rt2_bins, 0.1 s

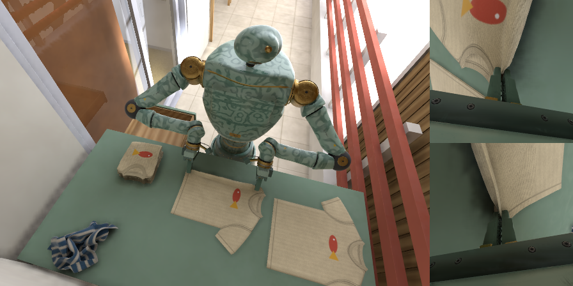R 386 -173 826, 54 1 -84, 84 0 54, 4. L 384 162 825, 53 0 -85, -85 0 -53, 4. Base. Camera 878 32 1811, -57 -10 -82, -25 97 5

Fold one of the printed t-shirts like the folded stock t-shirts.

0 128 128 128 128 128 128 252 128 128 128 128 128 128 251 128 128 128
